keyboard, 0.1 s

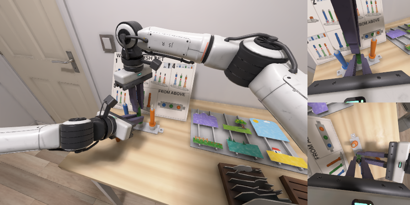R -65 302 355, -1 100 0, -66 0 -75, 19. L -67 358 350, 42 54 73, 86 0 -50, 18. Base. Head -12 38. Camera 1271, 0 62 79, 100 0 0

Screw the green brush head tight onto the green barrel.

R> e10 x5 L> x4
